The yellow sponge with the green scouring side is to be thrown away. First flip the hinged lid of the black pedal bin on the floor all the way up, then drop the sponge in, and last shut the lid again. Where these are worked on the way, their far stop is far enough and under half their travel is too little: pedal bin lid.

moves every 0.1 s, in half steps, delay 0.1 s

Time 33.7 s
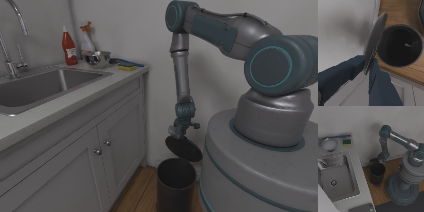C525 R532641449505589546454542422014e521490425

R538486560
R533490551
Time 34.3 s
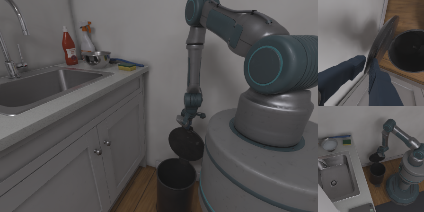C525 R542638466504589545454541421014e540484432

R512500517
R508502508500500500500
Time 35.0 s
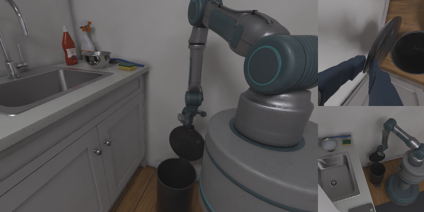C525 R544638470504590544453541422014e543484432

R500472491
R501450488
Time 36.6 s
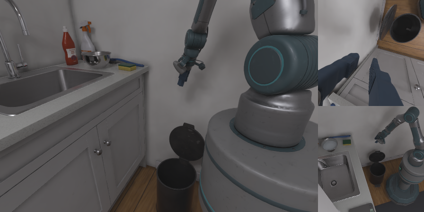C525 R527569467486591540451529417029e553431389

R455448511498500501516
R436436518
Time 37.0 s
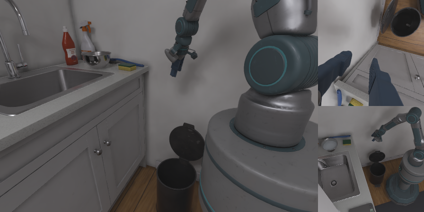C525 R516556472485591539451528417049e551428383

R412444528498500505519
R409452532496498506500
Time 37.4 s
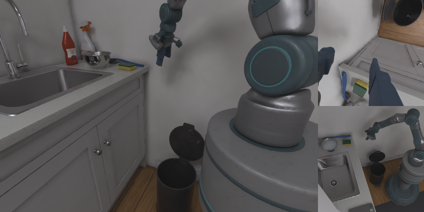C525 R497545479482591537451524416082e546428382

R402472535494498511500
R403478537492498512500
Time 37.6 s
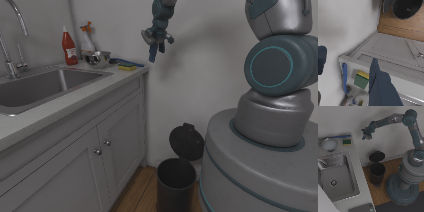C525 R487541483478591535450520416089e543431385

R401484538493500514500
R403490537493500514500
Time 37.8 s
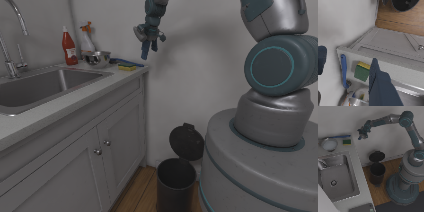C525 R476539487474591532450515415089e538434389

R407496532494500511500
R419500529495500509500
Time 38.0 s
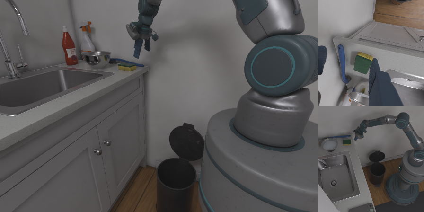C525 R465538491470591529449511414089e534439394

R435502522
R456502515500500504500
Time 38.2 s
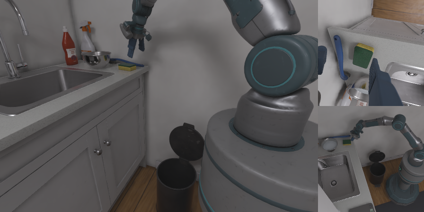C525 R457538495468591527449508414089e529444398

R476500506500500504500
R491500500
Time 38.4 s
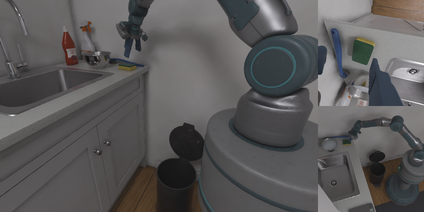C525 R453538496467591526449507414089e526448400

hold
hold
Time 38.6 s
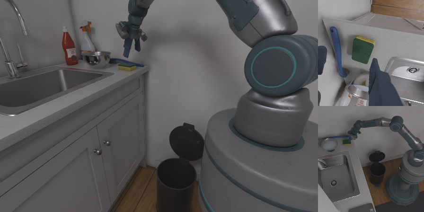C525 R452538497467590526449506414089e526449401

R497512497500500500491
R491526500
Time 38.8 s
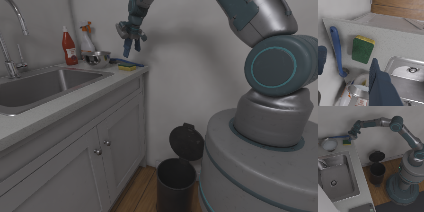C525 R452538497466590526449506414089e526449401

R483546505
R477558508500502500500
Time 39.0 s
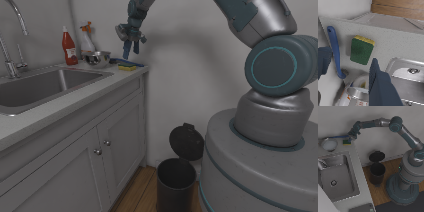C525 R451542497466591526449506414080e525450402

R477560508
R481552506
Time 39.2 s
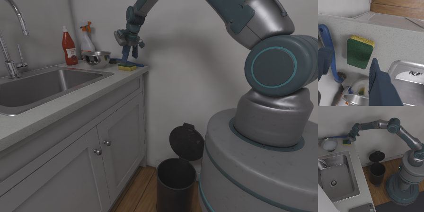C525 R448549499467591526449506414080e522454404

R485540506
R491530504
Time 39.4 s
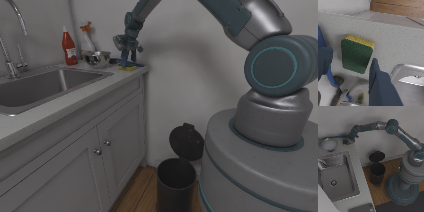C525 R446554500467591526449506414080e520458406

R496514500
hold
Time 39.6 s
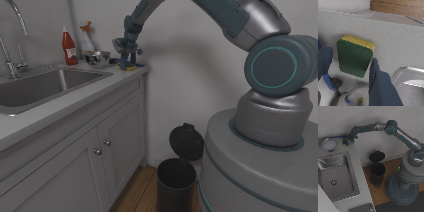C525 R445557501467591526449506414080e519461408

R500498496
R501500497500500500460
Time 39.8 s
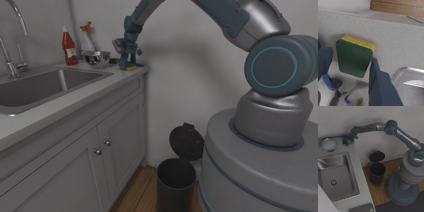C525 R445557501467591526449506414080e519461408

R501500497500500500460
R500500496500500500460
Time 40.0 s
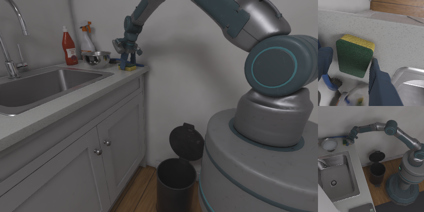C525 R445557501467591526449506414077e519461408

R500500496500500500469
hold
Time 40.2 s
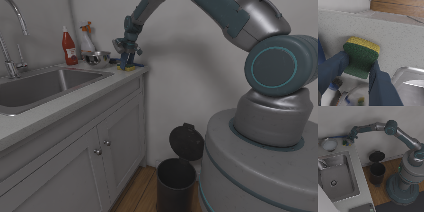C525 R445556501467591526449506414042e519461408

hold
R501502493
R501494493
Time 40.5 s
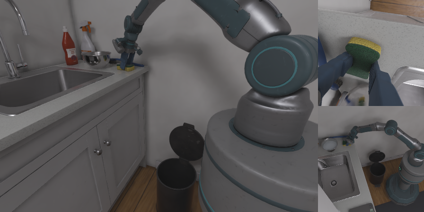C525 R445556501467591526449506414041e519461408

R501484493
R505468491
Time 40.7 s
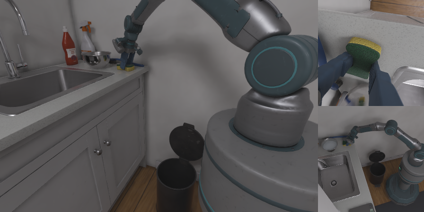C525 R445556501467591526449506414040e519461408

R510456489
R521456482502502499500
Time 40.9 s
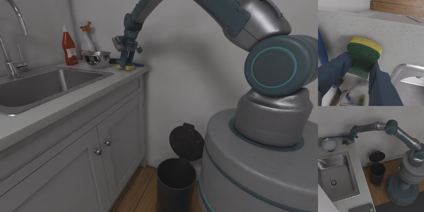C525 R445553500467591526449506414040e520459407

R525462478
R522474480
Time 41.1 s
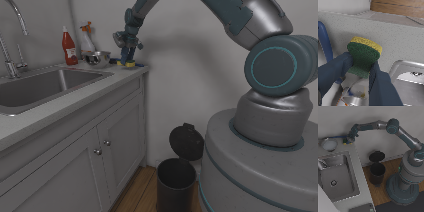C525 R447548499467591527448506415040e521456405

R517486484
R509498490
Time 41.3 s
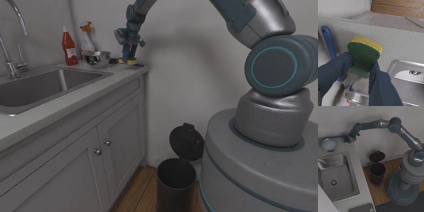C525 R450545497467590527448506415040e523452402

hold
hold
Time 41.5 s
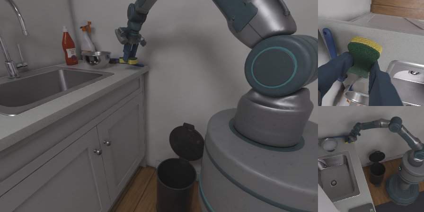C525 R451544496467590527448506415040e524451402

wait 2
R499498494
hold
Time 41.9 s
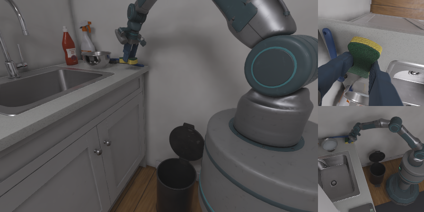C525 R451544496467591527448506415040e524451402

hold
hold
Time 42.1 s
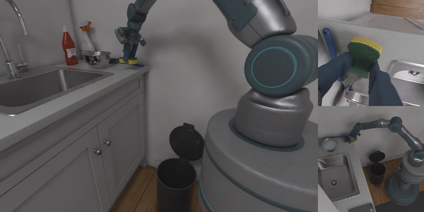C525 R451544496467591527448506415040e524451402

R510496487
R523492477
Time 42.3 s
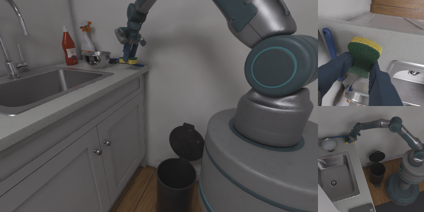C525 R451544496467591527448506415040e524451402

R539490461502500499500
R553494446503500497500
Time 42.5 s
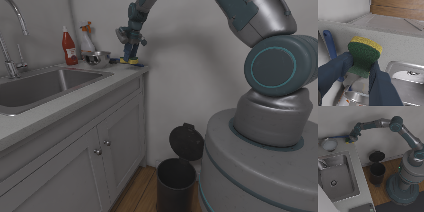C525 R453543494467591527448506415040e526448400

R567502433504500494500
R577512427506500493500
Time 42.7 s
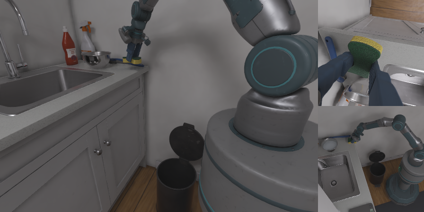C525 R459543489468590528448508415040e529443396

R578524424505500491500
R576532425505500491500
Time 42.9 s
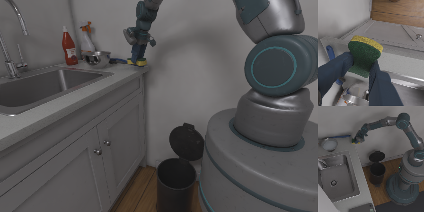C525 R467544481470590530448511415040e534437390

R572544426503500492500
R571552429503500492500
